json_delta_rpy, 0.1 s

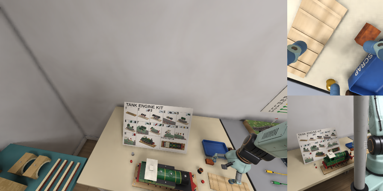R 319 -184 60, 0 0 -100, 100 -5 0, 96, tips 0 -56 146, 49 28 147, -49 28 146. Base. Camera 63 222 716, 77 12 -63, 16 -99 0

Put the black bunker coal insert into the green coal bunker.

{"base": {"forward": -23.5, "left": 10.2, "turn_left": -0.1}}
